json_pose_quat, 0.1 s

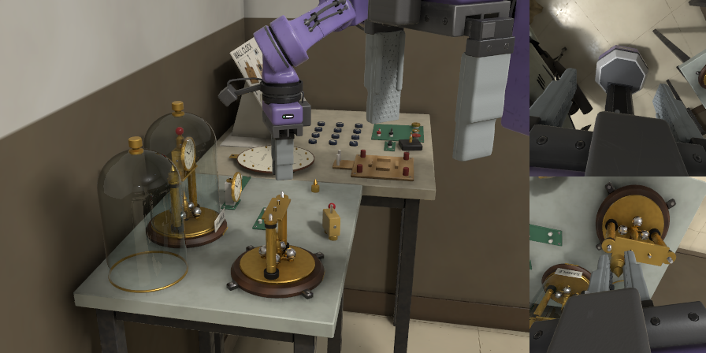R 397 -370 181, 0 0 -100, 27 96 0, 17. L 531 125 414, 0 0 -100, 0 -100 0, 94. Base. Camera 836 473 551, -40 -84 -37, -90 44 -2
{"right": {"position": [0.397, -0.370, 0.181], "rotation": [0.001, -0.137, -0.991, 0.000], "gripper": 0.017}, "left": {"position": [0.531, 0.125, 0.414], "rotation": [0.000, -1.000, 0.000, 0.000], "gripper": 0.094}, "base": [0.000, 0.000, 0.000]}

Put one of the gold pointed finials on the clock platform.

{"right": {"position": [0.412, -0.352, 0.186], "rotation": [0.000, -0.020, -1.000, -0.004], "gripper": 0.000}}
